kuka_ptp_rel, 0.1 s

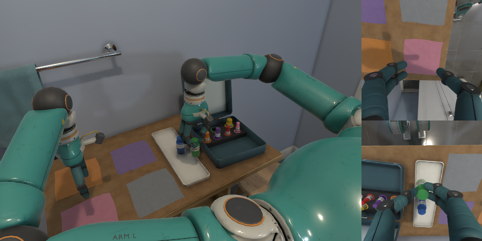R joints 137 34 -69 91 106 -99 2, 446 68 128, 0 0 -100, 3 100 0, 14, tips 0 -16 146, 12 12 146, -12 17 147. L joints 119 104 -66 102 -73 104 -157, 472 419 140, 0 1 -100, -99 11 0, 59, tips 0 39 145, 12 -38 147, -12 -38 146. Torso joints 269. Camera -40 427 593, 71 -45 -54, -56 -83 -5

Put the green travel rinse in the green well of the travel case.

R: PTP_REL {A1 -0.15, A2 1.36, A3 0.43, A4 -0.05, A5 0.14, A6 -0.73, A7 -1.23}
R: GRIP(0.0)
L: GRIP(59.8)
